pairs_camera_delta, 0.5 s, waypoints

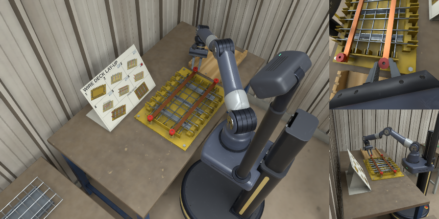R 193 -260 1779, -14 92 36, -97 -20 14, 29. Base. Camera 2220, 0 -58 -81

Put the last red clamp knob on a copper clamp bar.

position x=+0 y=+2 z=+3 rotation rx=+0.2 ry=+0.3 rz=-0.3 grip=+10 | base forward=+0 left=+0 turn_left=+0.0
